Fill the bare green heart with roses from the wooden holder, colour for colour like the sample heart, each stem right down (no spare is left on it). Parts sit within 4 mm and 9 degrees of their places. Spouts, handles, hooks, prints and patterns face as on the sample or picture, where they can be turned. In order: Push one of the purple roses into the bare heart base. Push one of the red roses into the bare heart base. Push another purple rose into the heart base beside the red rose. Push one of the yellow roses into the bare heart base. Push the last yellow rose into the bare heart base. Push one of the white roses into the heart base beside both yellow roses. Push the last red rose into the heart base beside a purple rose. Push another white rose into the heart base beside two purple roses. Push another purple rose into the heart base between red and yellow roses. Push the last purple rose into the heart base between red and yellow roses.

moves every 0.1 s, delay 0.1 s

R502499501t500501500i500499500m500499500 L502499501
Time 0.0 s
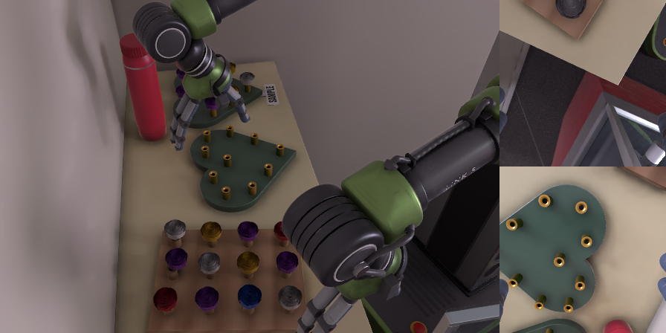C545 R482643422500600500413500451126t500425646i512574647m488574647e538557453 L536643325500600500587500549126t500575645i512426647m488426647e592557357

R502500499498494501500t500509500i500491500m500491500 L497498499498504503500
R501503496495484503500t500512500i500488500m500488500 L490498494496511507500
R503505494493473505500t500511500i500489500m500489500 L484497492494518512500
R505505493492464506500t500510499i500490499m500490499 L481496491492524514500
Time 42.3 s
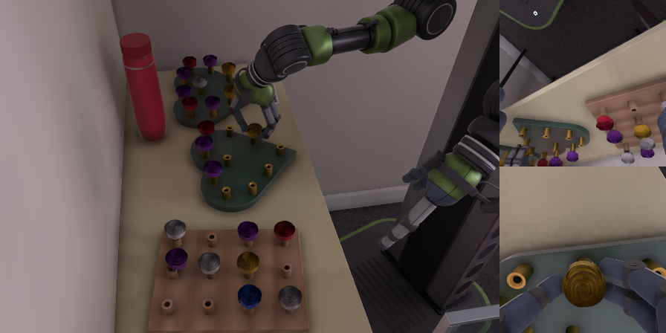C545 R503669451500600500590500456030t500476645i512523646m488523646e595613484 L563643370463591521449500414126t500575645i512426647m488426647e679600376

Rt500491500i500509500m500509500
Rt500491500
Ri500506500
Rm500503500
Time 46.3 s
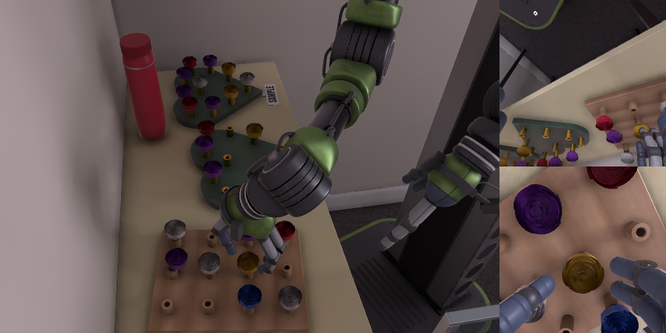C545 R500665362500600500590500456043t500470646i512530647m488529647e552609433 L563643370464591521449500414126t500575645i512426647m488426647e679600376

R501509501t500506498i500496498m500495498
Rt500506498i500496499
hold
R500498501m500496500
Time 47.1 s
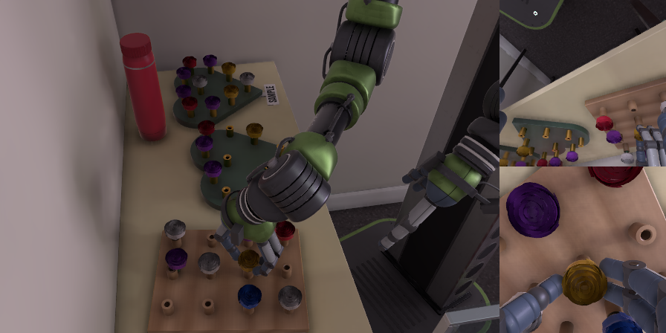C545 R500667362500600500590500456028t500477645i512523646m488522646e552609433 L563643370464591521449500414126t500575645i512426647m488426647e679600376

R506464535500495500500
R509472551500492500500
R511483563500488500500
R512490568500486500500
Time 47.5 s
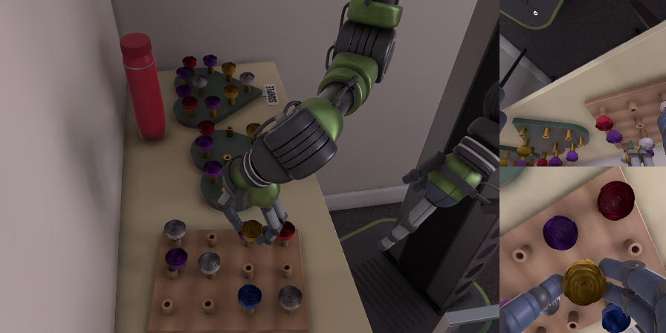C545 R502654372500600500592500461028t500477645i512522646m488522646e556613442 L563643370464591522449500414126t500575645i512426647m488426647e679600376

R513496569500484500500
R513498569501484500500
R513500569501484500500
R512502568500485500500
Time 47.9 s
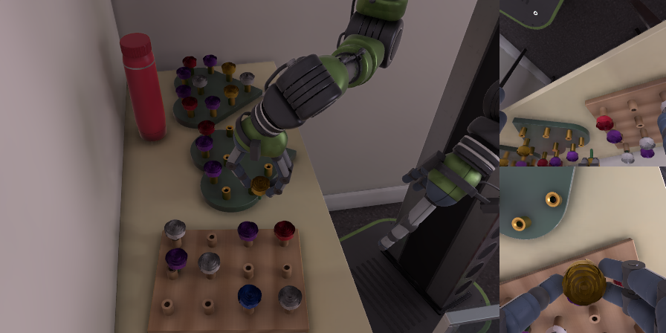C545 R506652396500600500598500478027t500477645i512522646m488522646e566618464 L563643370464591521449500414126t500575645i512426647m488426647e679600376

R512507566500487500500
R511512560500489500500
R509518544
R506520528500496501500
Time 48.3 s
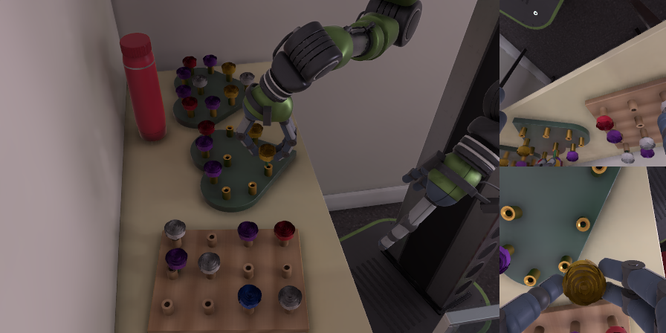C545 R510654419500600500600500495027t500477645i512522646m488522646e580616484 L563643370463591521449500414126t500575645i512426647m488426647e679600376

R503515513
R501508505501499500500
hold
hold
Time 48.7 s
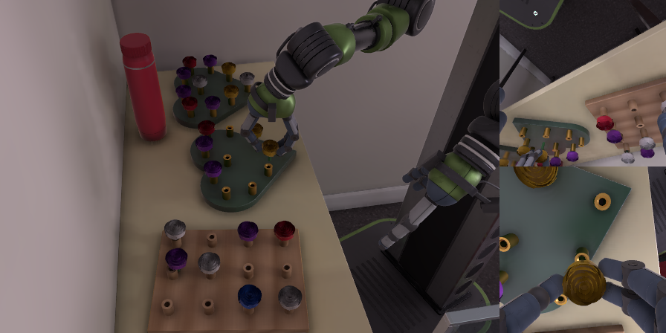C545 R511659426500600500600500499027t500477645i512522646m488521646e586615489 L564643370463591521449500414126t500575645i512426647m488426647e679600376

hold
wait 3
R500500499
hold
hold
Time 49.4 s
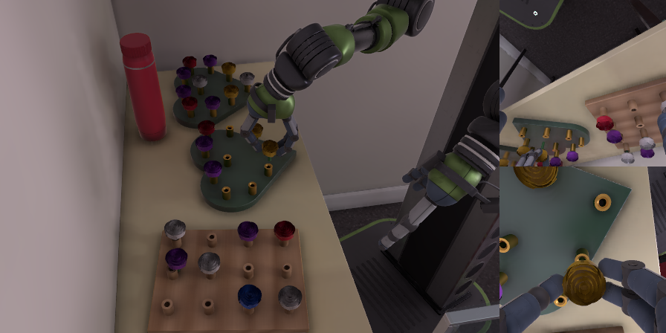C545 R511660426500600500600500499027t500477645i512522646m488521646e586615489 L563643370463591521449500414126t500575645i512426647m488426647e679600376

hold
R499504500
R499508500
R499514500
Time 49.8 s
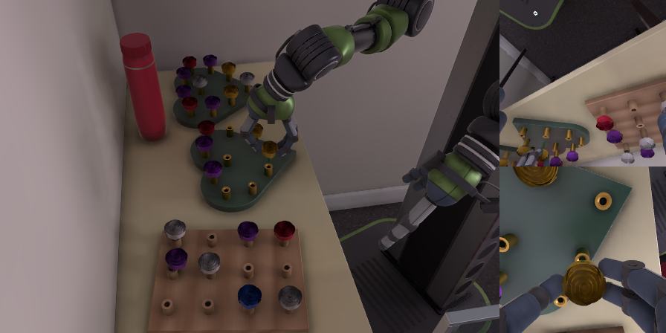C545 R511660426500600500600500499027t500477645i512522646m488521646e586615489 L563643370463591521449500414126t500575645i512426647m488426647e679600376

R499518500
R500520501
R500520501
R501514501
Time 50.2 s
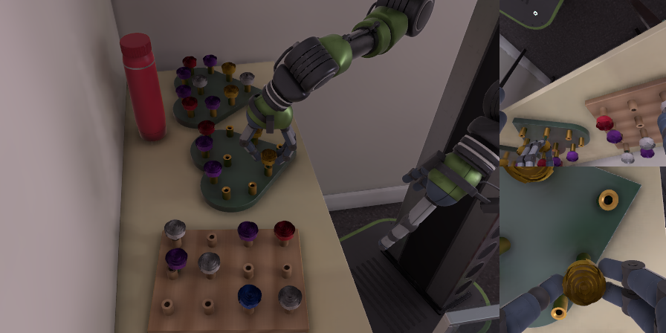C545 R511667426500600500600500499027t500477645i512522646m488521646e586615489 L563643370463591521449500414126t500575645i512426647m488426647e679600376

hold
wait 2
R500501500t500502500i500498500m500498500
Rt500499500i500499500m500500501
Rt500498500i500502500m500502500
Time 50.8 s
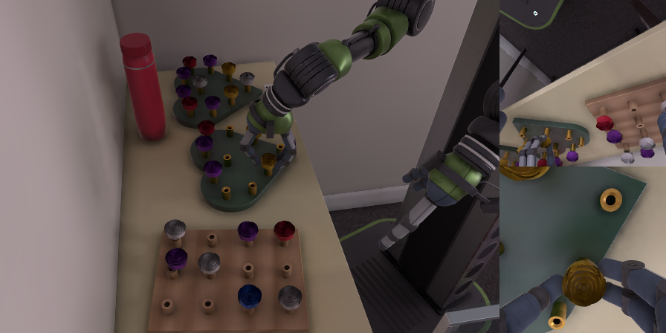C545 R511669426500600500600500499027t500477645i512522646m488521646e586615489 L564643370463591521449500414126t500575645i512426647m488426647e679600376

Rt500497500i500503500m500503500
Rt500496500i500505500m500504500
Rt500492500i500509500m500509500
Rt500492500i500509500m500509500
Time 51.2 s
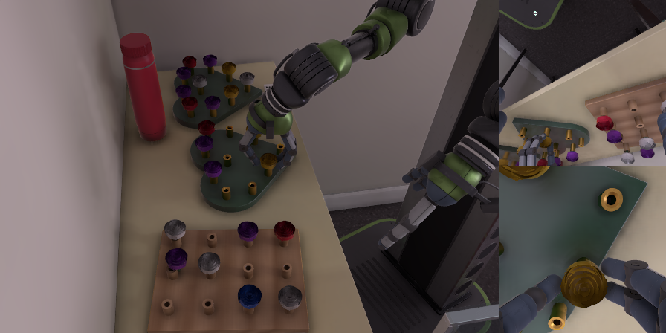C545 R511669426500600500600500499034t500474645i512525646m488525646e586615489 L563643370464591521449500414126t500575645i512426647m488426647e679600376

hold
Rt500497500m500504500
hold
R500494500
R500484500
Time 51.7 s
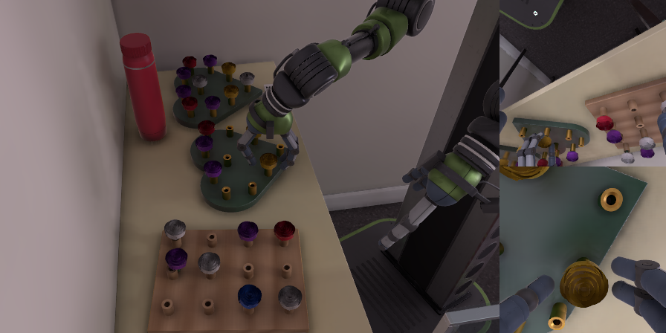C545 R511669426500600500600500499049t500467645i512533646m488533646e586615489 L563643370463591521449500414126t500575645i512426647m488426647e679600376

R501473493500499500500
R502466480500498500500
R503468463500495500500
R504478447500492500500
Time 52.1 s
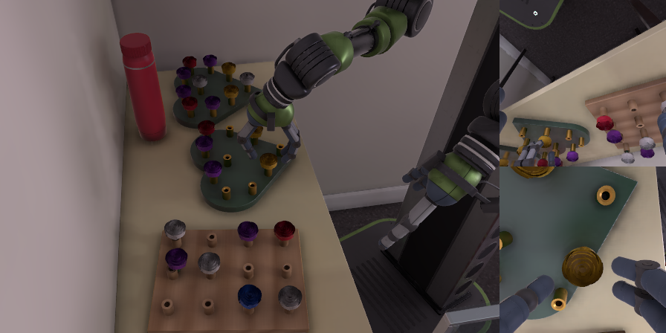C545 R511660422500600500600500500049t500467645i512533646m488533646e582616486 L564643370463591521449500414126t500575645i512426647m488426647e679600376

R505488437500489500500
R505495432500487500500
R506498431499486500500
R506499431499485500500
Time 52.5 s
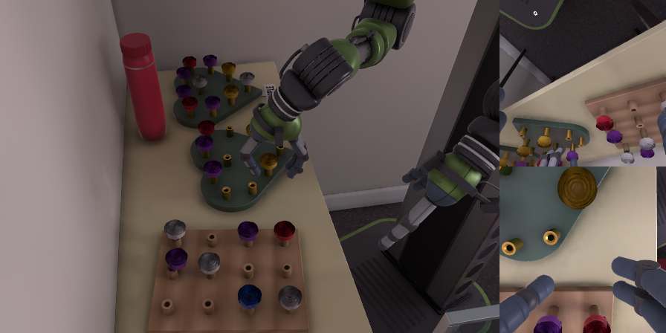C545 R513656400500600501599500513049t500467645i512533646m488533646e571618473 L563643370464591521449500414126t500575645i512426647m488426647e679600376

R506499432499484500500
R506499432500484499500
R506500432499485499500
R506500432499485500500
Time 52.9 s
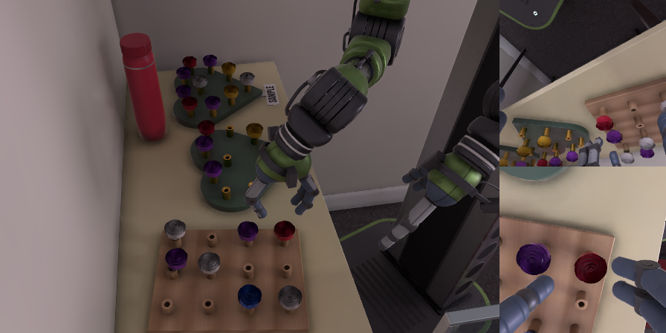C545 R515656379500600501596500529049t500467645i512533646m488533646e565617461 L563643370464591521449500414126t500575645i512426647m488426647e679600376

R506504434499487500500
R505509437499489500500
R504514448499492500500
R503518465499495500500
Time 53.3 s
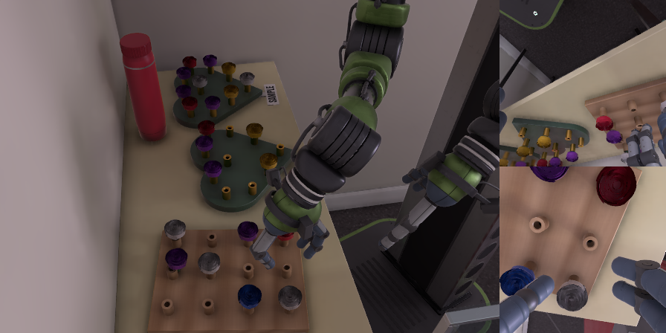C545 R517657355500600501589500545049t500467645i512533646m488533646e560614443 L563643370464591521449500414126t500575645i512426647m488426647e679600376

R502517482
hold
hold
hold
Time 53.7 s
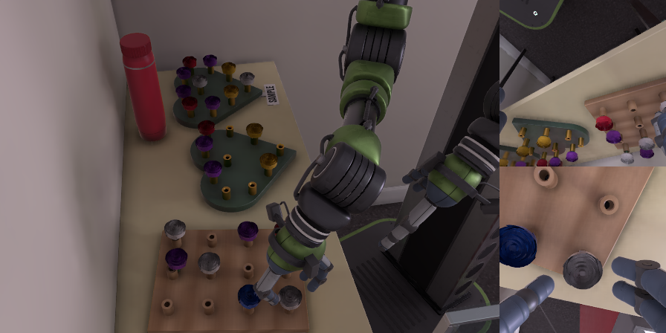C545 R518663345500600501587500549049t500467645i512533646m488533646e559611436 L563643370464591521449500414126t500575645i512426647m488426647e679600376

hold
hold
R500500501
R500501501t500503500i500496500m500496500
R500508501t500511500i500488500m500488500
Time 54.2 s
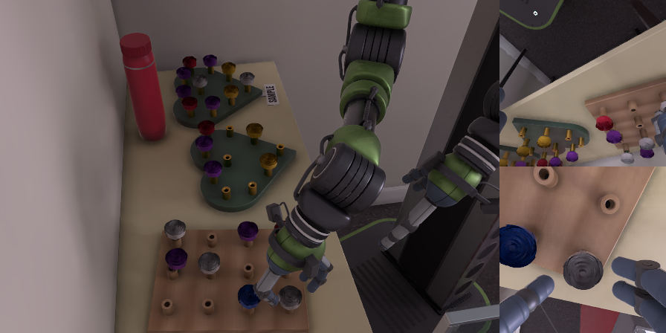C545 R518663345500600500587500549049t500467645i512533646m488533646e559611436 L563643370464591521449500414126t500575645i512426647m488426647e679600376

R500514501
R501517501t500504500i500497500m500497500
R501514501t500503499i500497499m500497499
R501509501t500505499i500496499m500496499
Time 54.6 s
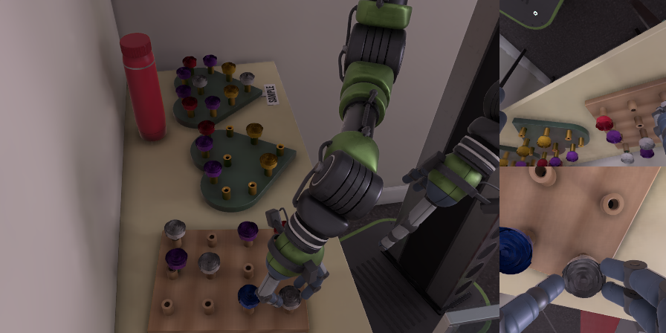C545 R518667345500600500587500549031t500476645i512523646m488524647e559611436 L563643370464591521449500414126t500575645i512426647m488426647e679600376

hold
hold
R500499502
R500491502
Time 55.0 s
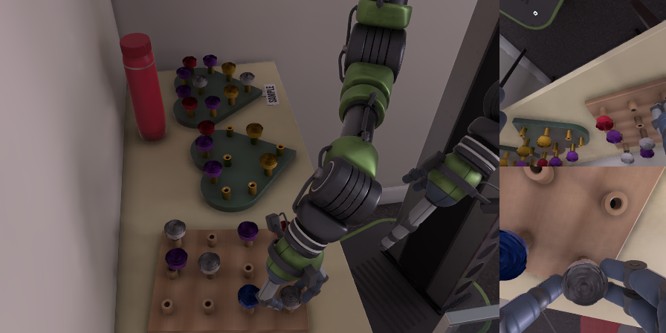C545 R518669345500600500587500549029t500477645i512523646m488523646e559611436 L563643370463591521449500414126t500575645i512426647m488426647e679600376

R500481502
R501468506
R501461515
R501463532500501500500
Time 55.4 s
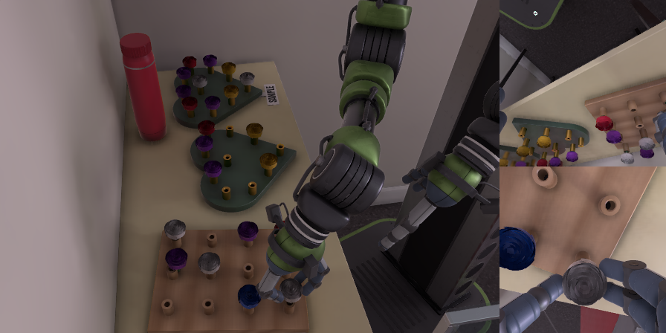C545 R518662346500600500587500549028t500477645i512522646m488522646e559611437 L563643370464591521449500414126t500575645i512426647m488426647e679600376

R501471549500502500500
R501481561500503500500
R501489566500503500500
R501495568501503500500
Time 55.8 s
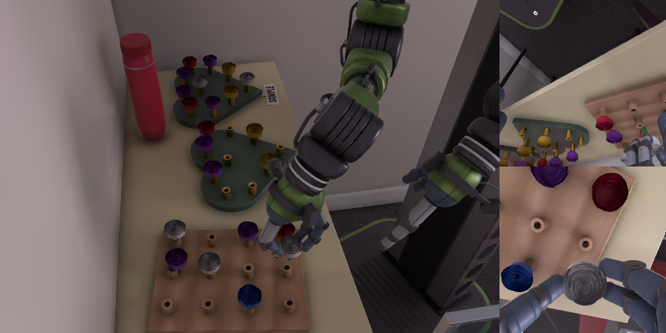C545 R518653362500600499589500546028t500477645i512522646m488522646e561615448 L563643370464591522449500414126t500575645i512426647m488426647e679600376

R502498568501504500500
R502500567501504500500
R502500567500504500500
R501500567500504500500m500496499
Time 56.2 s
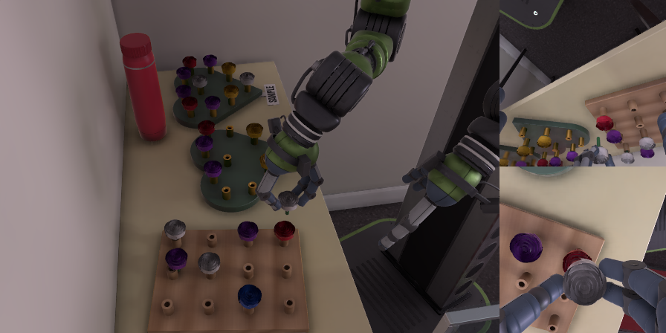C545 R518652386500600500591500542028t500477645i512522646m488522646e568618467 L563643370464591521449500414126t500575645i512426647m488426647e679600376

R501500568501504500500
R501500567501504500500
R502500567501504500500i500497499
R502501567501504500500t500504499
